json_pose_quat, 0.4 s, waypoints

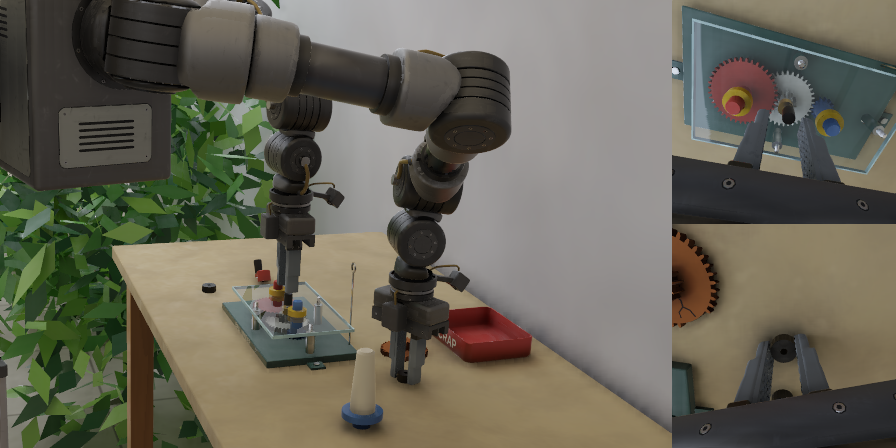R 488 -234 14, 0 0 -100, 16 -99 0, 23. L 433 15 88, 0 0 -100, -22 -97 0, 30. Base. Camera -437 -1348 627, 56 79 -26, 82 -56 5
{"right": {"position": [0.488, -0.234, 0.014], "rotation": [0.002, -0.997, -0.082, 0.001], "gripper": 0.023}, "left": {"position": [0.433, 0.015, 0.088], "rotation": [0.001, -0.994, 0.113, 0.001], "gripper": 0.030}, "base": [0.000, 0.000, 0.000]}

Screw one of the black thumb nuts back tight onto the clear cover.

{"right": {"position": [0.487, -0.234, 0.014], "gripper": 0.000}, "left": {"position": [0.427, 0.105, 0.105], "rotation": [-0.002, -0.988, -0.154, 0.001], "gripper": 0.040}}
